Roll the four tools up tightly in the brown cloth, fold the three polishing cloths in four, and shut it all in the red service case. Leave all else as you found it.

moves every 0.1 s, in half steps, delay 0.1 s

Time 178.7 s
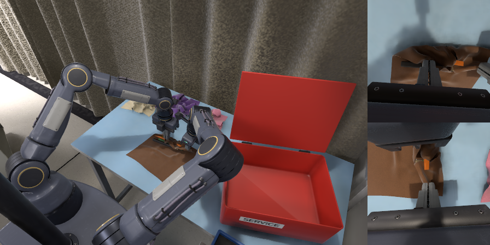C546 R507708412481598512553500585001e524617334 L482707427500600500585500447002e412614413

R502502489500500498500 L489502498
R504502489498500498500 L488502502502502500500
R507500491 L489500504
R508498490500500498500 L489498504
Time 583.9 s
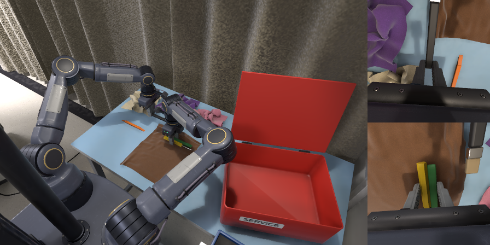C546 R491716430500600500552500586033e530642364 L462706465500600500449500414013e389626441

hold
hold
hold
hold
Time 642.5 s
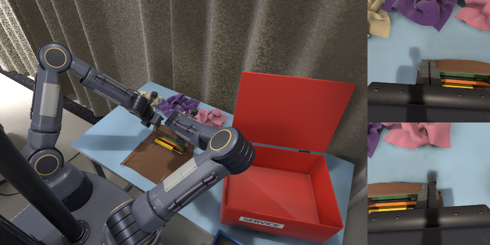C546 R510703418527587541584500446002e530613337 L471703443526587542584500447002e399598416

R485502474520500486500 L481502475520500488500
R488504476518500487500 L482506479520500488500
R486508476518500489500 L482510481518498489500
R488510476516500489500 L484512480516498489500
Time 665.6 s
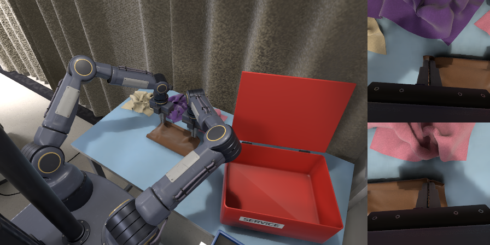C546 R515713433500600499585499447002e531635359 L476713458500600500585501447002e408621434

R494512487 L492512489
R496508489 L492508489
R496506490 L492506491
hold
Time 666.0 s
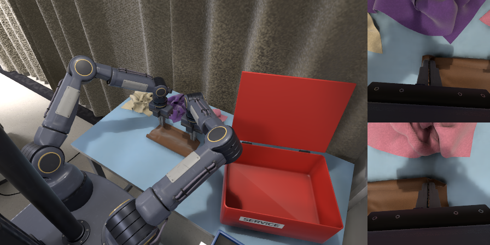C546 R514715432501600499585499447002e531635358 L475715456500600500585500447002e408621434

hold
hold
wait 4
R499500496502502500520 L498500498500500500520
R499498496 L498498498
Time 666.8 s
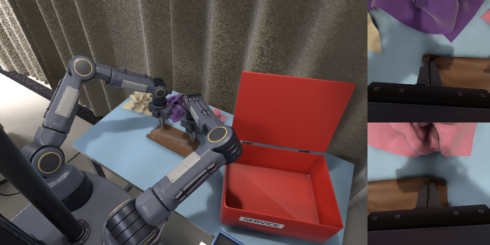C546 R514716431500600500585500447002e532635358 L474716456500600500585500447002e408621434

R500494498 L500494500
R500490500 L500490500
R498484502500500502500 L502484500
R498476502500500502504 L502476502
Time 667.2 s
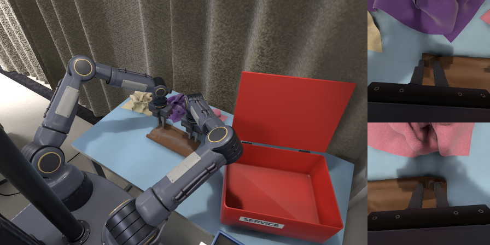C546 R514714431500600500584500446022e532634358 L475715456500600500585500447022e408621434

R498474502500496500500e498500502 L501472504
R496474503500492500505 L496474503
R490480500500482500500 L488476500
R483484497500474500505 L482478499
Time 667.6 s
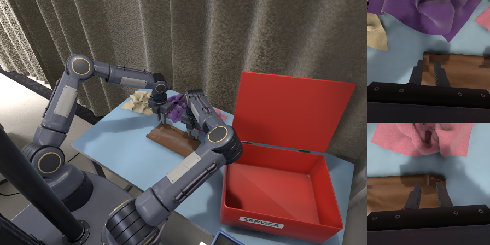C546 R513709432500600500587500452031e531633357 L474709457500600500585500447022e406618433

R478486492500466498500 L473482499
R476486492502462500505 L471482497
R474488490500460500500 L471482497
R476490490500462500505 L471482497
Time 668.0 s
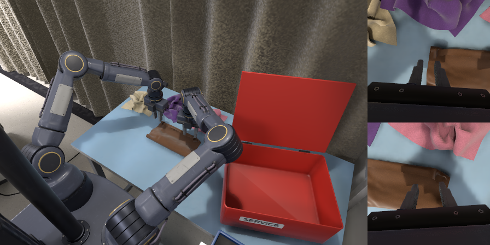C546 R509707431500600500597500475041e531631357 L469705457500600500585500447022e401614432

R476490492500462500500e502506502 L471484497
R476488492500462500505 L471482497
R476490490500460500500 L471482497
R474490490500460500505 L471482497
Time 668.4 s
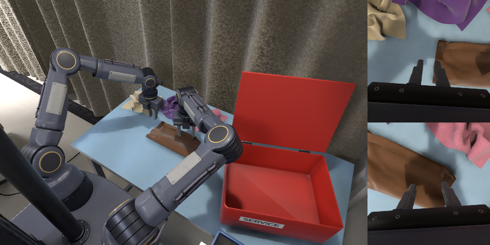C546 R504705429500600500600500503051e531631357 L463702456500600500585500447022e396611430

R474492492500462500500 L473484497
R474492492500462500504 L475486496
R474496492500462500500e499508506 L477490496
R472498493500462500505e499510506 L481490493
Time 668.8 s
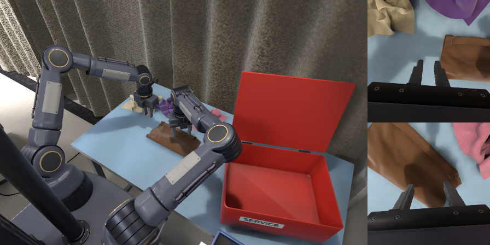C546 R500704428500600500596500527060e530631357 L458699456500600500585500447022e393608429

R472502493500462500500e499510508 L484492493
R470500493500460500504e497508509 L483492493
R472500493500462500500 L483492493
R472502493500462500505 L483492493
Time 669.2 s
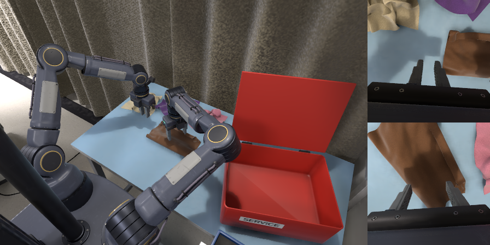C546 R493704427500600500583500555069e530632359 L455698455500600500585500447022e389606427

R472500493500462500500 L484490493
R470500493500460500500 L483492493
R472500493500462500500 L485492495
R475502494500466500500e498512511 L485494495
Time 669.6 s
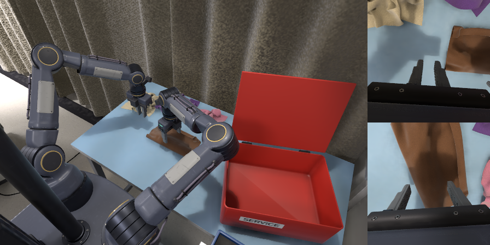C546 R488704426500600500567500574074e529633360 L452697454500600500585500447022e387604426

R481502495500474500500e499512508 L489494494
R487500496500482500503e499508506 L491496495
R493498497
hold
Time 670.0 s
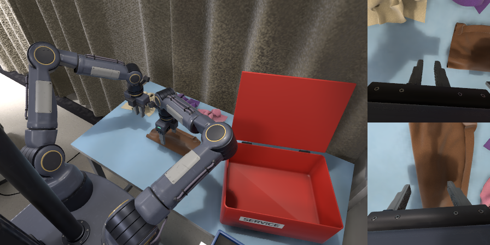C546 R485705425500600500554500584074e529634361 L450696453500600500585500447022e385603425

L500498498
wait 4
R500500498
R500504498
R500508498500500500497
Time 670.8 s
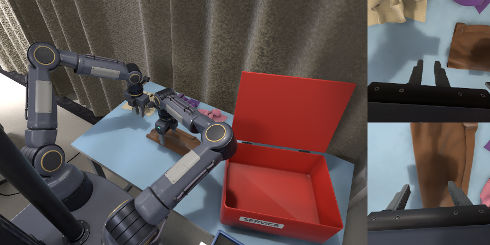C546 R485705425500600500554500584077e529634361 L450696453500600500585500447022e385603425

R498510498
R498512498
R498512498
R500510498
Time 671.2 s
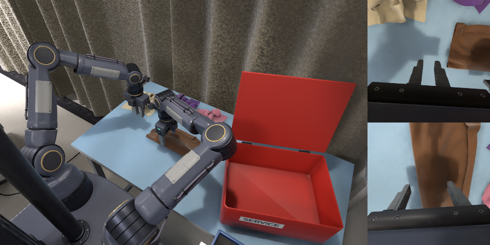C546 R484707425500600500554500584074e529635362 L450696453500600500585500447022e385603425

R500510498502498500500
R498510498
R498512498
R498510500
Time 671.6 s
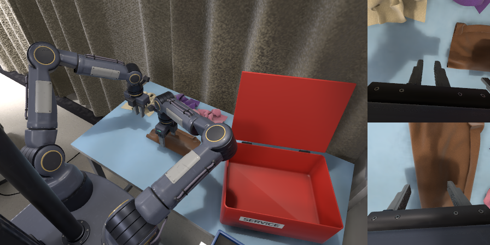C546 R484710425500600501553500585074e529636362 L450696453500600500585500447022e385603425

R500510500
R500510498
R500512498
R500512498
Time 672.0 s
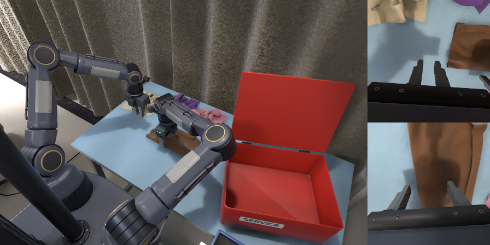C546 R484713425500600501553500585074e529637363 L450696453500600500585500447022e385603425

R500510498
R500510498
R500510498
R500508498
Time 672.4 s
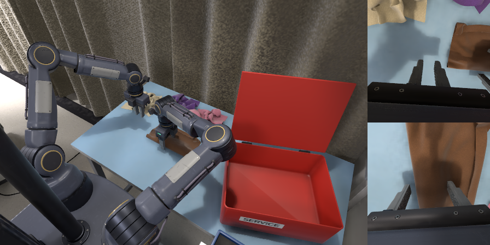C546 R484715425500600501553500585074e529639363 L450696453500600500585500447022e385603425

R500506498
R500504498
hold
hold
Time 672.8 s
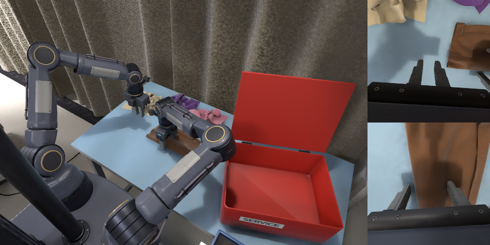C546 R484716425500600501553500585074e529639363 L450696453500600500585500447022e385603425

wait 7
R498498498498500498497
Re499506504
R497498496
R499498496500500500497
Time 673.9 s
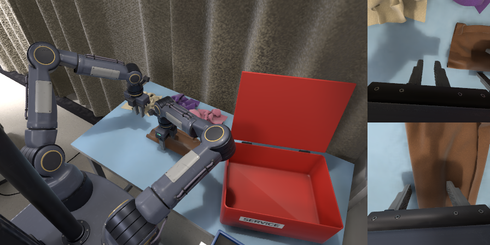C546 R484716425501600500553500585071e529640364 L450696453500600500585500447022e385603425

hold
R498498498500500500497
hold
R500500498500500500497
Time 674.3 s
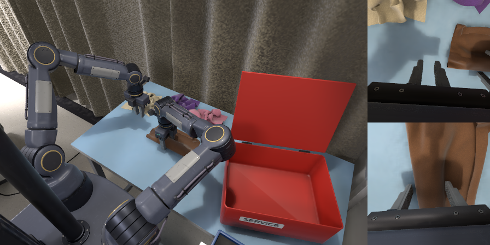C546 R484716425500600500553500585065e529639364 L450696453500600500585500447022e385603425

hold
R499500496500500500497
hold
R500498498500500500497
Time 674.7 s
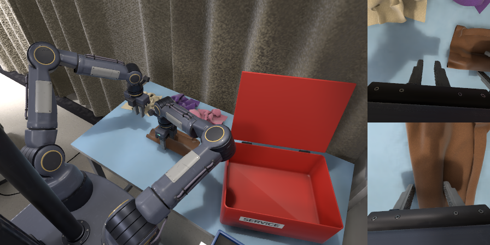C546 R484716425500600499553500585059e529639364 L450696453500600500585500447022e385603425

R500498498
R497498496500500500497
hold
R498498498500500500497
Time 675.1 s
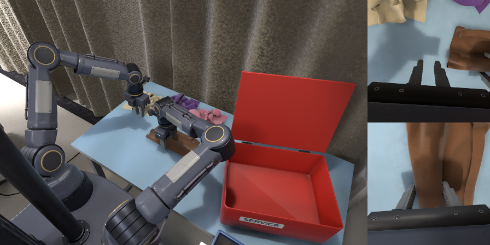C546 R484716425500600499553500585053e529639364 L450696453500600500585500447022e385603425

R500498498
hold
R500500498500500500497
hold
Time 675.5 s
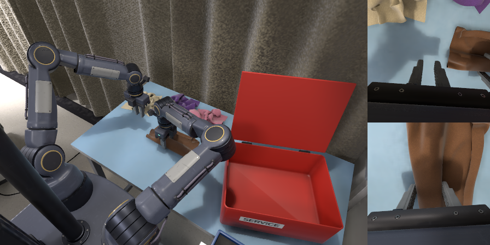C546 R484716425500600499553500585048e529639364 L450696453500600500585500447022e385603425

R500500498500500500497
hold
hold
hold
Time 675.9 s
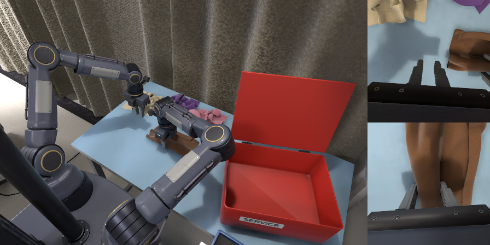C546 R484716425500600499553500585045e529639364 L450696453500600500585500447022e385603425

R500498498502500500497
R500498498502500500509
R500498498500500500497
hold
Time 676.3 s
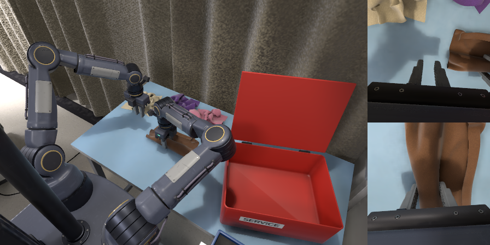C546 R484716425501600500553500585044e529639364 L450696453500600500585500447022e385603425

hold
hold
hold
hold
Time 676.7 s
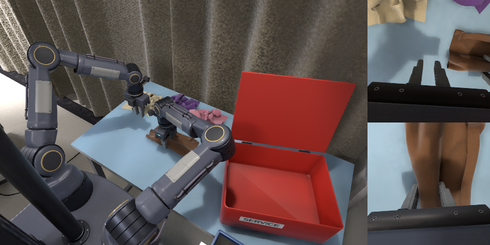C546 R484716425500600499553500585039e529639364 L450696453500600500585500447022e385603425

R500498498500500500497
R500498498500500500496
hold
R500500498500500500503
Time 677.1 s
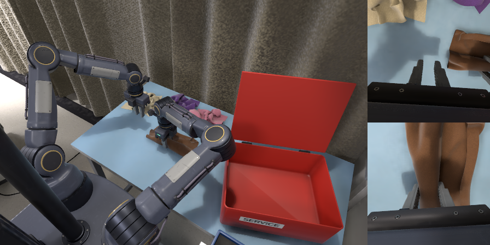C546 R484716425500600499553500585035e529639364 L450696453500600500585500447022e385603425

hold
hold
hold
hold
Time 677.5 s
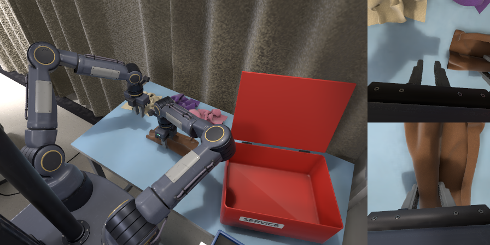C546 R484716425500600499553500585038e529639364 L450696453500600500585500447022e385603425

hold
R500498498502500500497
R500498498502500500496
R500498498500500500509
hold
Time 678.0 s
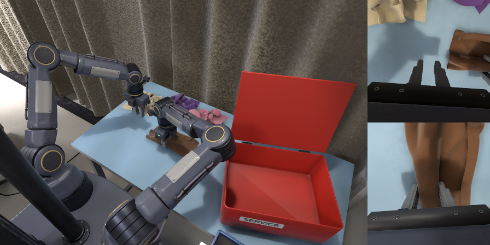C546 R484716425500600500553500585038e529639364 L450696453500600500585500447022e385603425

hold
R498498498500500500497
R500498498500500500497
hold
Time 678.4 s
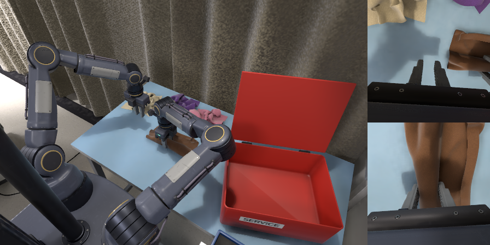C546 R484716425500600499553500585033e529639364 L450696453500600500585500447022e385603425

R500500498500500500497
hold
hold
hold
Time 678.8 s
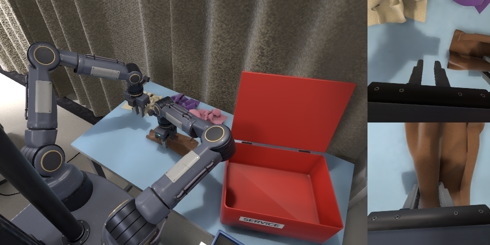C546 R484716425500600499553500585034e529639364 L450696453500600500585500447022e385603425

R500498498500500500509
R500498498500500500497
hold
hold
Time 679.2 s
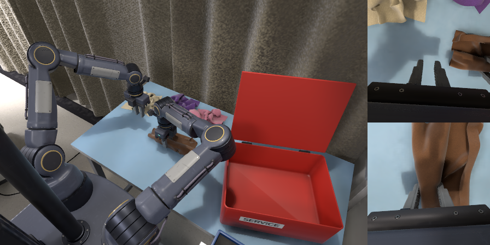C546 R484716425501600500553500585034e529639364 L450696453500600500585500447022e385603425

hold
R500500498
hold
hold
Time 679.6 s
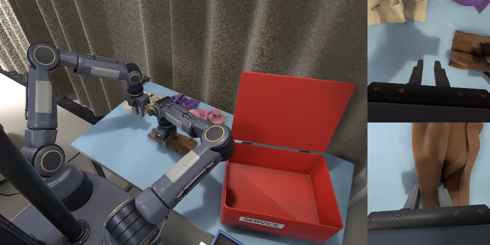C546 R484716425500600499553500585033e529639364 L450696453500600500585500447022e385603425

R500500498500500500509
hold
hold
hold
